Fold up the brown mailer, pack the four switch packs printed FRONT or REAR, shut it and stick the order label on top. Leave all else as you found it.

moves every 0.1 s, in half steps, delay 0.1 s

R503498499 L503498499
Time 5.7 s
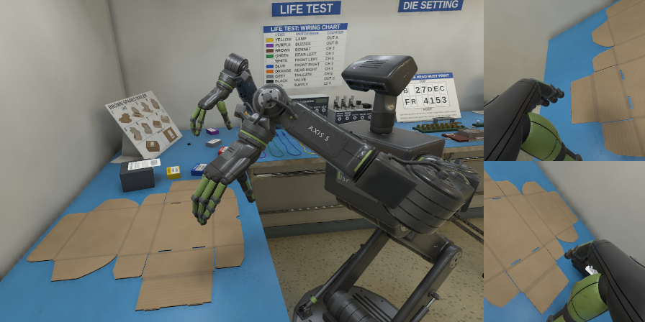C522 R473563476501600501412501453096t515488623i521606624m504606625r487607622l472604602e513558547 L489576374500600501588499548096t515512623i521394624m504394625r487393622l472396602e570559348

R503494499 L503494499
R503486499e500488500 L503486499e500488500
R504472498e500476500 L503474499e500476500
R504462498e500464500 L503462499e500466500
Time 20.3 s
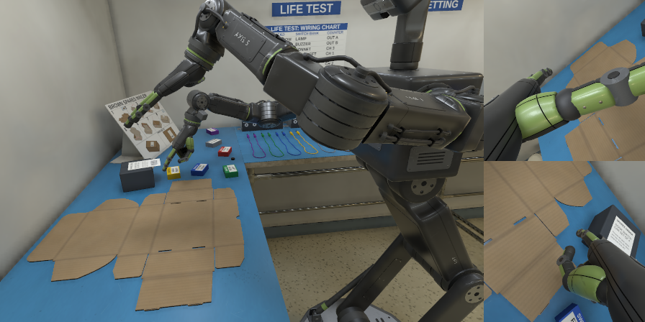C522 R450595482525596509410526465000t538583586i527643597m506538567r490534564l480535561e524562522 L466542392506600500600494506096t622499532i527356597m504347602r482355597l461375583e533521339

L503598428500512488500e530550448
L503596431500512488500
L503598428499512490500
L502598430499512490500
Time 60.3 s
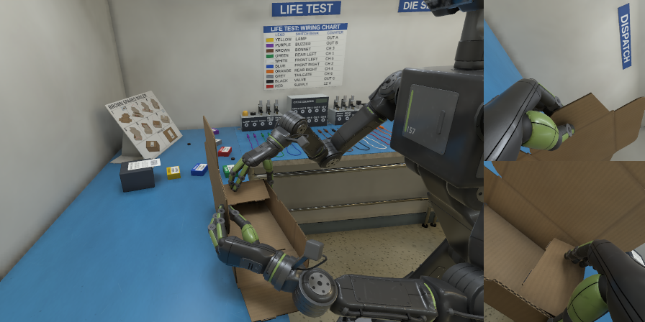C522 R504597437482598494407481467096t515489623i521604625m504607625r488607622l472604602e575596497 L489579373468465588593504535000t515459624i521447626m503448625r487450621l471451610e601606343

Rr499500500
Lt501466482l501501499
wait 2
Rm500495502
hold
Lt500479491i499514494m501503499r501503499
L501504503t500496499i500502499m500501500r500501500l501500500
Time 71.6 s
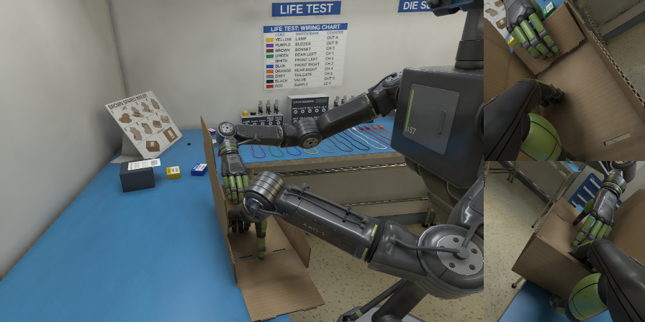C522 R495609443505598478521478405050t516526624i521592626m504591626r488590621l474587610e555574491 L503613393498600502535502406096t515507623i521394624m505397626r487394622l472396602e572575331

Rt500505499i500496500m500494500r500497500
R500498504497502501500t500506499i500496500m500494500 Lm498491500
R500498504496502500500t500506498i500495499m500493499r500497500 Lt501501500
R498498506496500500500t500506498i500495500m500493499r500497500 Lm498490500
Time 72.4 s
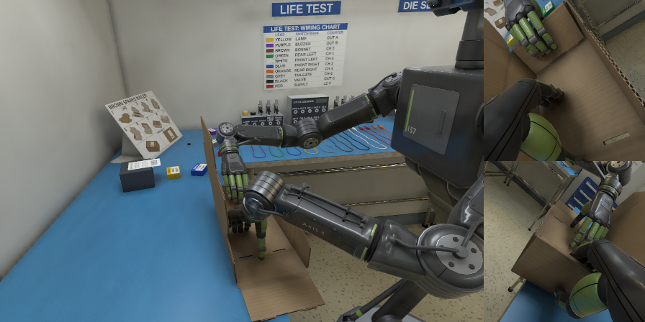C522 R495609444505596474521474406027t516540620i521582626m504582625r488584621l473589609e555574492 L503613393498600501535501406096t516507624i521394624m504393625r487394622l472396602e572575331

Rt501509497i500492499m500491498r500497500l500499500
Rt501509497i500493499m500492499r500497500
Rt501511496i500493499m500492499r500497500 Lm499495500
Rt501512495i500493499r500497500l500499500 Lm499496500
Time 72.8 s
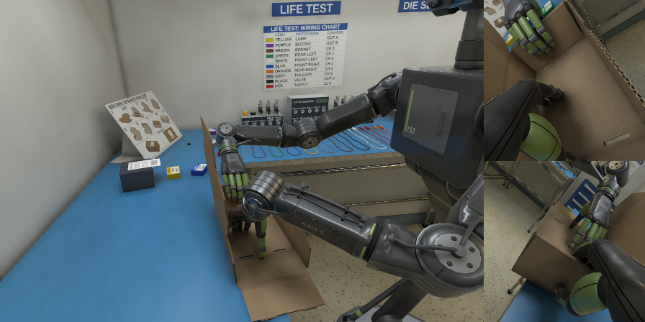C522 R495609444506596473521473406020t516543620i521578625m504578625r488580621l473588609e555574492 L503613393499600501535501406096t516507623i521394624m503391625r487394622l472396602e572575331

Rt501513494i500492499m500492498r500497500
Rt501515494i500491499m500491498r500497500l500498500 Lm500497501
Rr500497500 Lm500498501
Rt502517493i499491499m500491498r500497500
Rt502519491i499489498m501490498r500496500l500499500 Lm500498501
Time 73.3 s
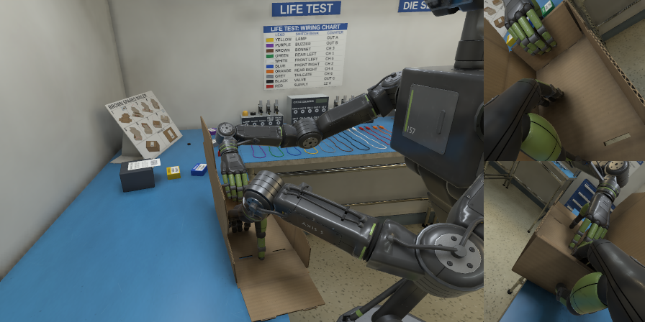C522 R495609444506596473521473406019t516543621i521577625m504577625r488578621l473586609e555574492 L503613393498600501535501406096t516508623i521394624m504391625r487394622l472396602e572575331

Rt502520490m501489497l500498500 Lm500499501
Rt502521490i500488498
Rt503522489i500487498m500488497r500496499 Lm500500501
R501496503t503523488l500498500
R501496503496500500500t503524487i500486497r500495499
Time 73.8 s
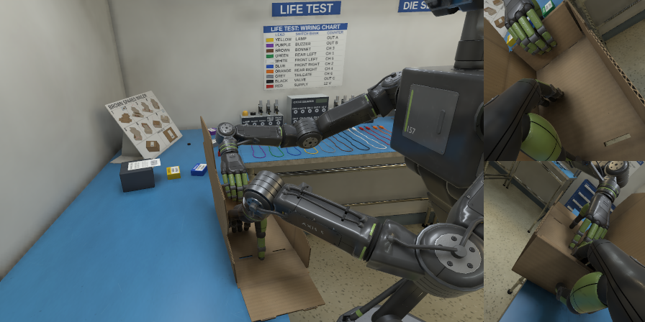C522 R495608444506596473521473406018t516544621i521576625m504577625r487578621l473583609e555574492 L503613393498600501535502406096t516508623i521394624m504391625r487394622l472396602e572575331

R501496503494502498500 Lt501500500m500501501
R501494503494502498500t503525486i500485497m500487496l499498500
R500494504496500500500
R500492504496500500500 Lm500502502
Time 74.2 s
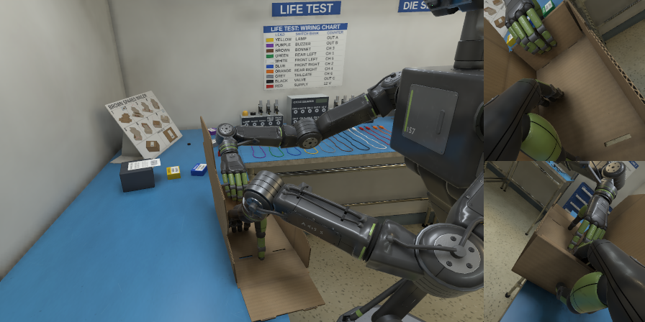C522 R495609445507595470520469407016t516545621i521576625m504576625r487577621l473581609e555574492 L503613393498600501535501406096t516509623i521394624m504392625r487394622l472396602e572575331

Rm501487497r501495499l500498500
Lm500502502
Rt503525486i499487497l500498500 Lm500503502
hold
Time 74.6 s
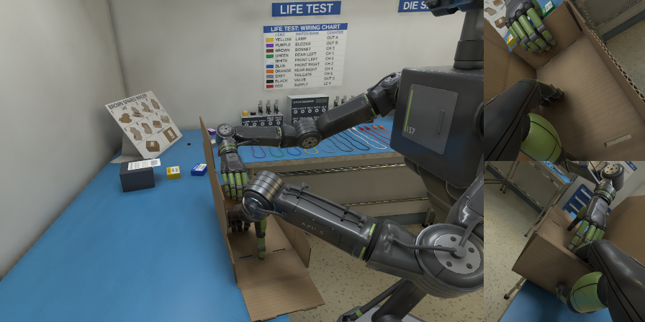C522 R494608445507595469521468407013t516545621i521573625m504573625r488575621l472579609e555574492 L503613393498600501535502406096t516509623i521394624m504392625r487394622l472396602e572575331

hold
R502492501496500500500t503526485m500489497r500496500l500498500 Lm500503502
R501492503494502498500
R500492504492502497500 Lm500504502
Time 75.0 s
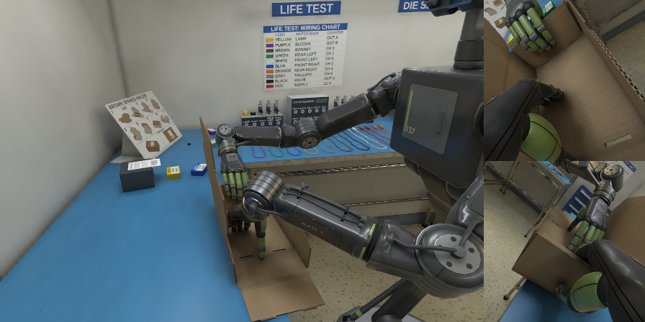C522 R495608445507595468521467408011t516546621i520572625m504573625r488574621l472578609e555574492 L503613393498600501535502406096t516509623i521394624m504392625r487394622l472396602e572575331

R500492504491502499500
R500492504491502499500
Rt503527484i500488497m501489496r500496499l500497500 Lm500505502
hold
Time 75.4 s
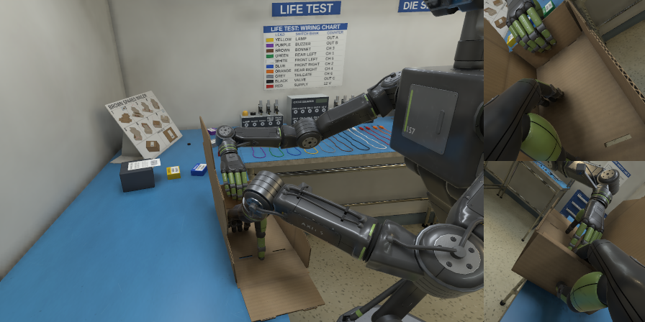C522 R495609445508593465521464409011t516546621i520572625m504572625r488574622l472580609e555574492 L503613393498600501535502406096t516509623i521394624m504392625r487394622l472396602e572575331

Lt500499500
Rm500490497l500496501
Lm500506502
R498492506492502497500
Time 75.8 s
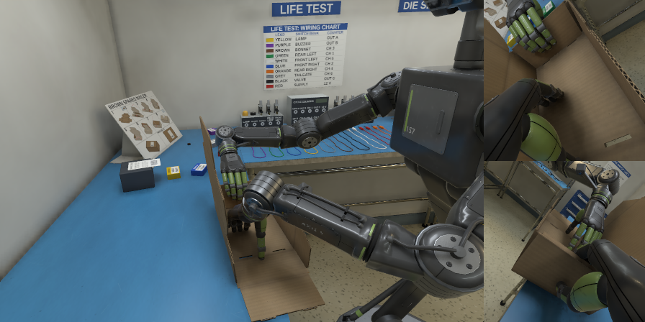C522 R495609445508593465521464409010t516546621i521571625m504571625r488573621l473579609e555574492 L503613394498600501535502406096t516509623i521394624m504392625r487394622l472396602e572575331

R499492509489502498500
R499492509489504498500t503528484i500490498l500497500
R499492509489504498500 Lm500507502
hold
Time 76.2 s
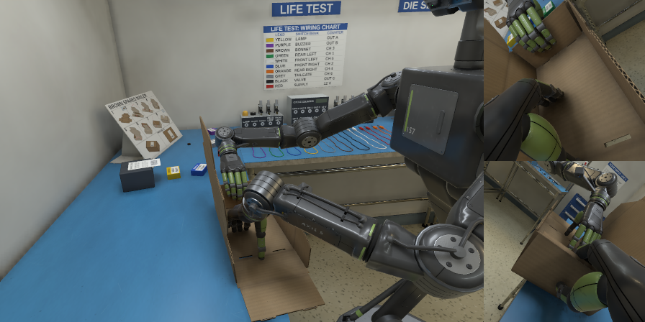C522 R494609445509592462521461411010t516546621i521571625m504571626r488573621l472580609e555573491 L503613394498600501535502406096t516509623i521394624m504392625r487394622l472396602e572575331

hold
Rt503528483l500495501
Lm500508503
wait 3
Lm500509503
R499492509
hold
hold
Lm500509502
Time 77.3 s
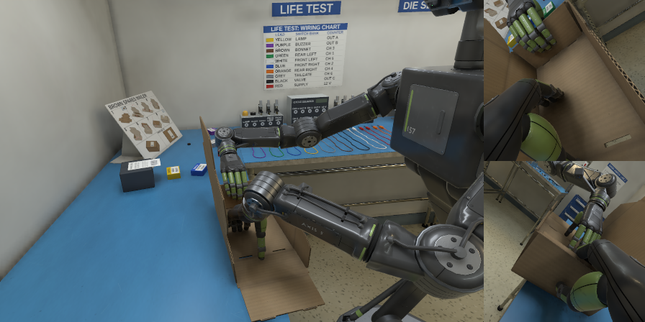C522 R494608445509592462522461411010t516546621i521571625m504571626r488573621l472581609e554573491 L503613394498600502535502406096t515510623i521394624m504393625r487394622l472396602e572575331

hold
hold
Rt503529482l500496501 Lm501510502
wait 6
Lm500511502
hold
hold
hold
hold
Lm501511503
Lt500498500
Ri500491499m501490496l500496500
hold
Lm501512503
Rt503530481i500490498l500495501
hold
hold
Lm501513502
hold
hold
Lm500513503
hold
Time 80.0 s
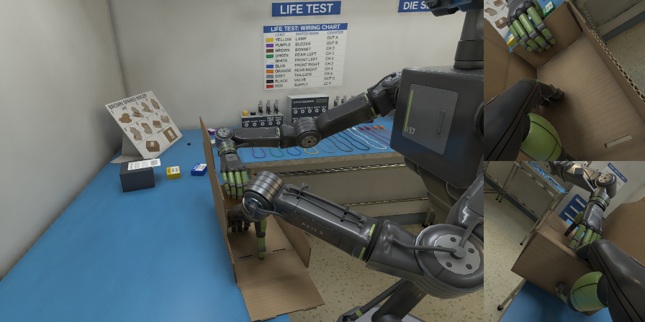C522 R494608445509592462522461411010t516546621i521571625m504571626r488573621l472581609e555573491 L503613394498600502535502406096t515510622i521394624m504393625r487394622l472396602e572575331

hold
hold
hold
hold
Lm501514502
hold
hold
hold
hold
Lm501514503
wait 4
Rt503531480i500491498m500490495l501495500
hold
hold
Lt499498500
Rm500489496l500494501
hold
hold
R500494504502504501500t502521488i500494499m501493497r500498500l500497500
R500496500511504502500t500505498i500499500m500498500r500499500l500499500
R500498496514504504500t500499500i500501500m500501500r500501500l500501500
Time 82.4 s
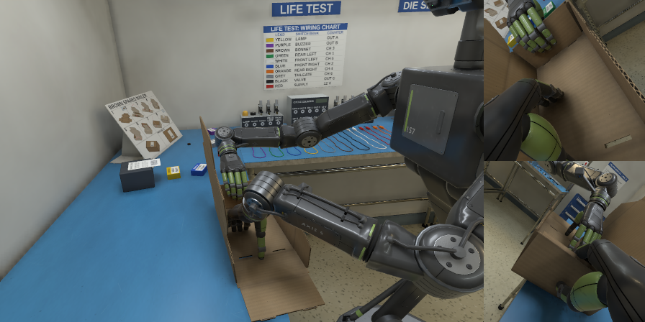C522 R494608445509593464522463410010t516546621i521571625m504571625r488573621l473580609e555573491 L503613394498600502535502406096t515509622i521394624m504393625r487394622l472396602e572575331

R503502492517504503500m500499500r500500499
R504504490518504505500t500501500i500499500
R503506488519502503500r500499500l500497500 Lt501499500
R504508486519500503500t499503499i500497500l500494500
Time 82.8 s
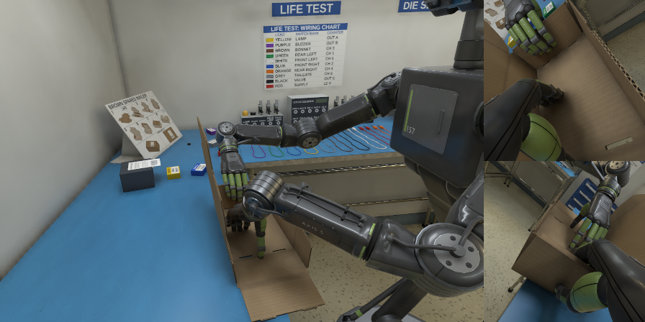C522 R494608444504597478521477405013t517543622i521572625m504572626r488573621l473581609e555574492 L503613394498600502535502407096t515509622i521394624m504395625r487394622l472396602e572576331

R503508483521500504500i500495500r500497501l500491500 Lm501512502
R505508482521500504500t500505498i500493500r500495500l500492500 Lt501499501
R506508483518498505500t500507498m500498500r500493500 Lm501511502
R504508486512498503500t500509497i500495500m500495500
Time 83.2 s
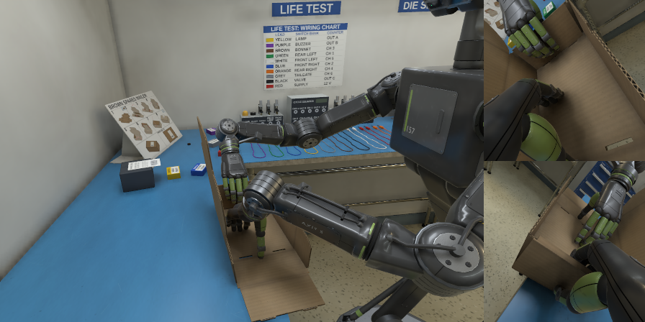C522 R495609443501600493521492403014t516539623i521567625m504571626r488569621l473571609e555573491 L503613394498600502535502406096t515509622i521394624m504396625r487394622l472396602e572575331

Rt500511496i500495499m500495500 Lm502510502
Rt500513495 Lm502509502
Rt500515494
Rt499504498i499496499m500498499l500497500 Lt502500500m502509503
R503508495t500514494i499490497m500494498r500498500l500492500 Lm502508503
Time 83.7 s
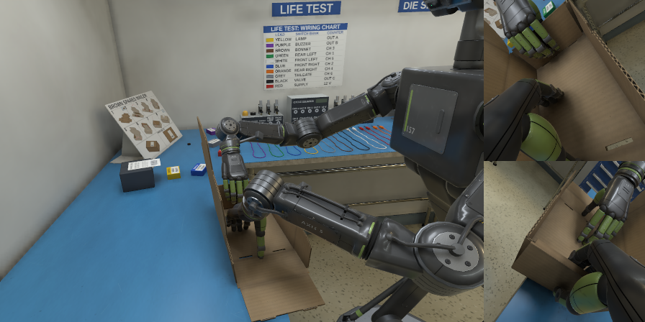C522 R495609443500600496522496402013t516538623i521565625m504567626r488566621l473569609e554573490 L503613394498600501535502407096t515508623i521394624m504395625r487394622l472396602e572575332

R502508497t502526488i499484495m500491497r500496499
R500508500t504534482i499482493m500491496r500496499
R501508503t504533483m500492497r500496499l500499500
R502506501t503530484i499485494r500497499l500499500
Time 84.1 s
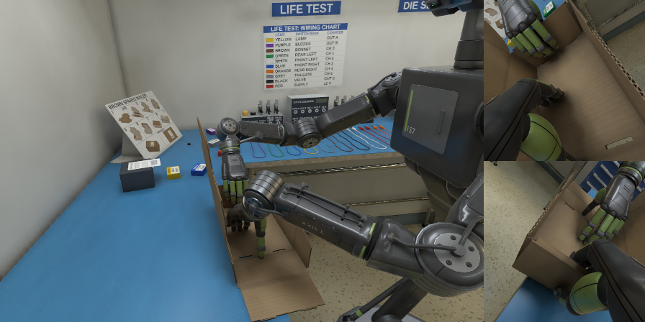C522 R494610443501600496522496402004t516542622i521560624m504561624r487563621l473563609e554573490 L503613394498600502536502407096t516508623i521394624m504394626r487394622l472396602e572575331

R500502500498500499500t503527486r500497499l500498500 Lm501508502
R501502503494500498500 Lt501500500
R500502504492500497500l500497499
R500502504492502497500t503526486 Lm501508502
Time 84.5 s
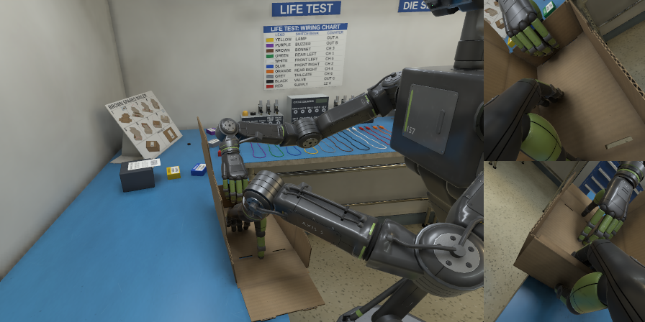C522 R494610444502600492522492403003t516543622i521561624m504562624r487563621l472563609e555573491 L503613394498600502535502407096t516508623i521394624m504394626r487394622l472396602e572575331

R498500506492502497500
R498500506489502498500
R500498504489502498500
R500498504492502497500
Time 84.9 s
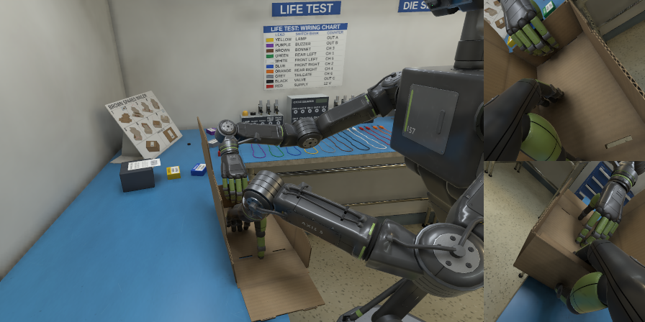C522 R494610444503599486522486403003t516544621i521562624m504563624r487563621l472564609e555573491 L503613394498600501535502406096t516507623i521394624m504394626r487394622l472396602e572575331

R500496504494502498500
Rt503524487i500484494r501495499
Lm501508501
hold
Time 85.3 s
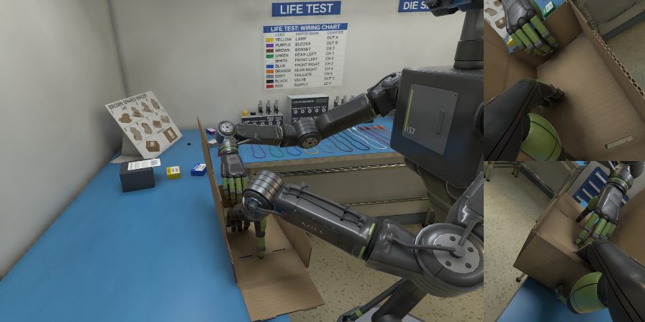C522 R494610444504599484522483404003t516544621i521562625m503563624r487563621l472565609e555574491 L503613394498600501535502406096t516508623i521394624m504394625r487394622l472396602e572575331

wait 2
Rr500494498l501495499
Rt501512495i499492498m500497499r500497499l501498500
Rt500501500i500499500m500499500r501500500l499500500 Lm501508503
Rt500498500i500502500m500502500r500502500l500502500
Rt500496500i500504500m500504500r500504500l500503500
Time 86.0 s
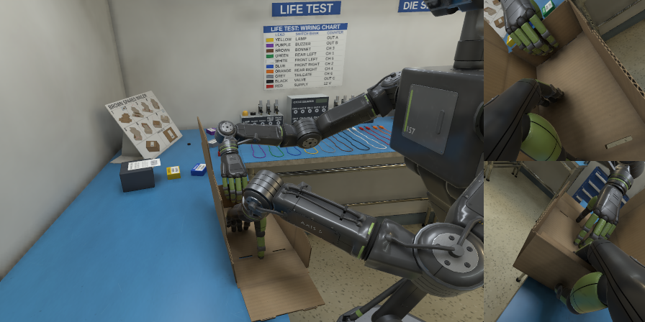C522 R494610444504599484522483404006t516542622i521563625m503563625r488564622l472566609e555574491 L503613394498600501535501406096t516508623i521394624m504394625r487394622l472396602e572575332

Rt500488501i500508500m500508500r500506500l500505500
Rt499485502i500508500m500508500r500506500l500506500
Ri500504500m501504500r500503500l500505500
Rt499493501i500499500m501499500r500500499
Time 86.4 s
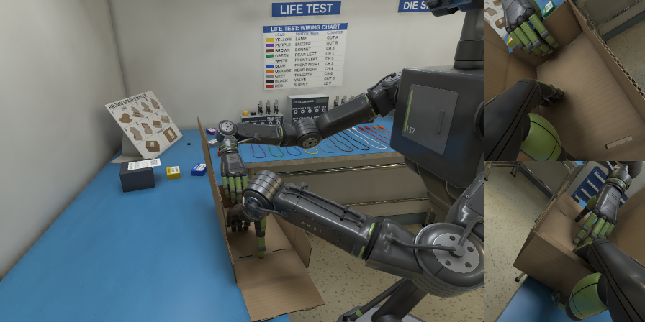C522 R494609445504599483521483404026t515530623i521571625m503572625r488571622l473573609e555574492 L503613394498600501535502406096t516508623i521394624m504394625r487394622l472396602e572575331

R502488497502500501500m500497500r500499500
R502468489504500505500t500498500
R501448487509502508500m500499500l500498500 Lm500507503
R504436490514502511500
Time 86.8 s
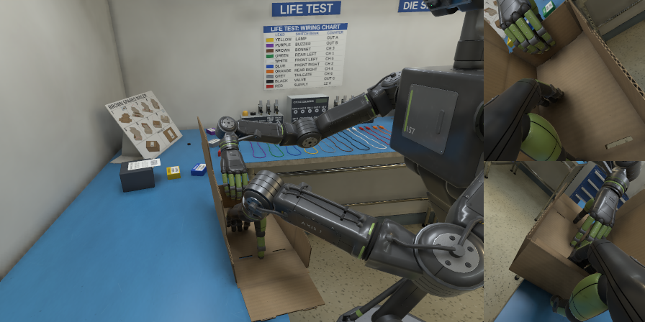C522 R494605444501599485521485403029t515525624i521569625m504569625r488570622l473574609e555573492 L503613394498600501535502406096t516508623i521394624m504394625r487394622l472396602e572575331

R502432497517500511500 Lm500507502
R500432500517500506500
R499448509512500503500e486464508 Lt502501500m501507502
R497478524e495478516
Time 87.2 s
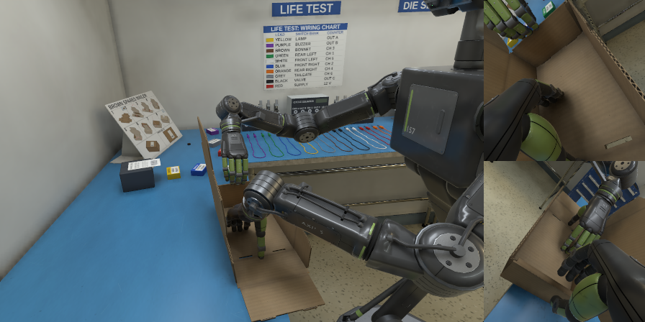C522 R494591443495600497521498402029t515525624i521569625m504569625r488570622l473572609e553569493 L503613394498600501535502406096t516508623i521394624m504394625r487394622l472396602e572575331

R496506528e501496513
R498522515
R500526504
R501526498
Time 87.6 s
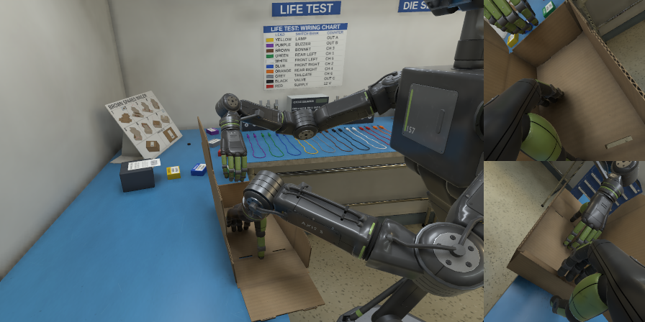C522 R493593448495600498522499402029t515525624i521568625m504569625r488570622l473572609e553567495 L503613394498600501535502406096t516508623i521394624m504394625r487394622l472396602e572575331

R503532499503500499500t500499501
R501542503 Lm501507502
R500546504i500504502
Ri500506503m500502501
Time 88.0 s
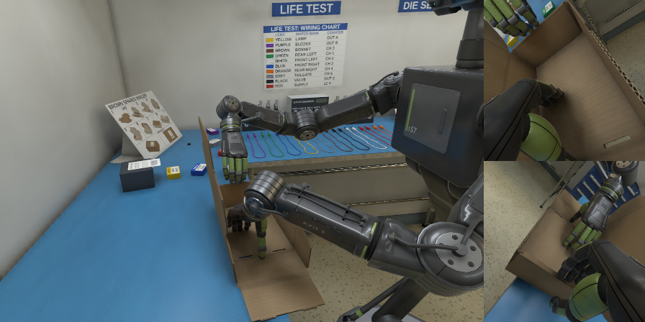C522 R493593446494600496522498402027t515524625i521565623m504567624r488570622l473572609e553567495 L503613394498600501535502407096t516508623i521394624m503393625r487394622l472396602e572575332

Lm502508502
Ri500509504m500503502 Lm503509502
Ri500510504
Ri500511504m500504502
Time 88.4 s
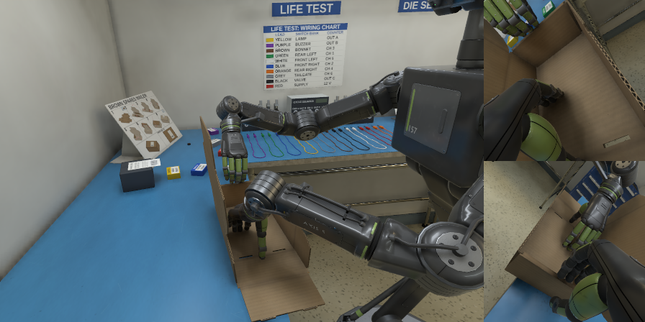C522 R494593446494600496522497402027t515524625i521564623m504568625r488570622l473572609e553568495 L503613394498600501536502407096t516508623i521394624m503393625r487394622l472396602e572575332

Ri500512504
R497522508i500512504
R497496508507502500500i500513503m500503501 Lm503509501
R494476520506520499500i500512502m500501500 Lm503509501
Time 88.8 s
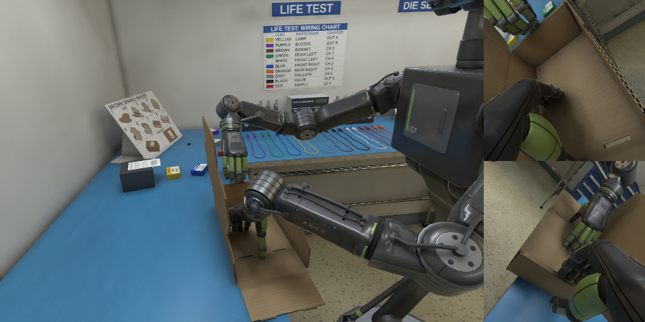C522 R493593448495600497522498402031t515524625i521569626m504571626r488570622l473572609e553567495 L503613394498600501536502407096t517509623i521394624m503393625r487394622l472396602e572575332

R492460535502540497500i500505500m500499499 Lm503509502
R491456549500554493500i500494499m500498499
R488464554499560490500i500492498 Lt499498500m501508503
R483472549495560482500
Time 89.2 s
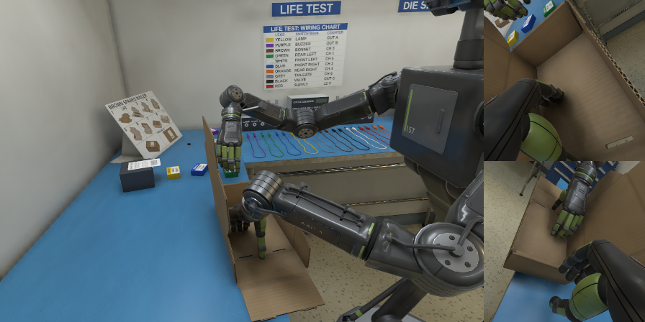C522 R491586456499600499491499400033t515524625i521574627m504570625r488570622l473572609e554567501 L502614394498600501536502407096t518510623i521394624m505394624r487394622l472396602e572575332

R478478543489558476500i500497499 Lt499499500
R473484535484556473500 Lm501509503
R472488530480552471500
R472490530478552467500 Lt499499500
